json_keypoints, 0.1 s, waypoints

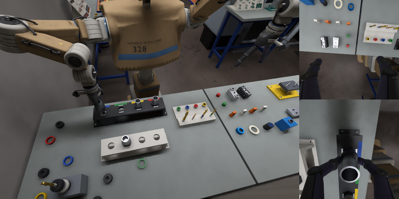R 279 -335 142, -1 -1 -100, -99 14 1, 31, tips 0 -24 145, 0 24 146. L 368 420 334, 0 0 -100, 0 -100 0, 126, tips 0 75 146, 0 -74 147. Base. Camera 723 -219 738, -56 20 -81, 31 95 2
{"right": {"points": [280.2, -333.2, 262.1, 304.1, -338.2, 141.9, 253.5, -331.3, 142.4], "thumb": [0.0, -23.5, 145.1], "index": [0.0, 24.2, 146.1]}, "left": {"points": [367.9, 420.3, 453.7, 367.7, 347.2, 333.7, 367.7, 493.3, 333.6], "thumb": [0.0, 74.5, 146.0], "index": [0.0, -74.1, 146.5]}, "base": [0.0, 0.0, 0.000]}

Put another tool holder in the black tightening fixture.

{"right": {"points": [278.6, -335.9, 231.5, 297.1, -338.1, 111.6, 260.9, -332.8, 111.5], "thumb": [0.0, 3.5, 133.4], "index": [0.0, -14.5, 126.5]}, "left": {"points": [367.9, 421.0, 453.5, 367.7, 347.8, 333.7, 367.7, 493.9, 333.4]}, "base": [0.1, 0.0, -0.002]}
